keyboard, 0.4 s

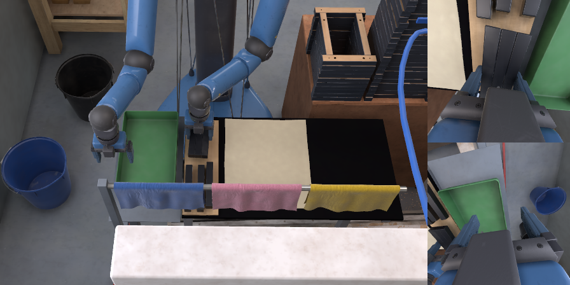R -301 1399 811, 0 100 0, -100 0 0, 94. L -32 1494 961, 0 100 0, -100 0 6, 68. Base. Camera 1542, 1 85 53, 100 -1 0

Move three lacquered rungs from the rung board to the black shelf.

L> d27 r12 s4 e11 x18
